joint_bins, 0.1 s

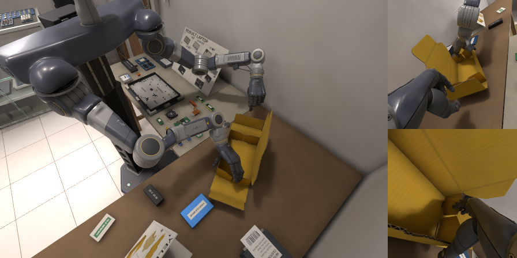R joints -7 65 -90 56 21 -88 69, 582 -11 53, 4 -46 -89, 99 -8 9, 96, tips 13 -14 121, 23 106 124, 1 110 124, -12 103 122, -28 102 103. L joints 51 55 -42 61 83 -92 -75, 553 319 154, 12 -19 -98, -38 90 -22, 13, tips 15 -27 124, 15 -66 125, 6 -43 74, -10 -40 66, -21 -39 59. Torso joints 603. Base. Camera 648 -389 805, -32 53 -78, 87 50 -2

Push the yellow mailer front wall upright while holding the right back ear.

128 128 128 128 128 128 128 255 128 128 128 128 128 128 128 128 128 128 128 128 128 128 128 128 128 128 127 128 128 127 32 128 128 128 128 128 128 128 128 128 128 128 128 128 128 128 128 128 128 128
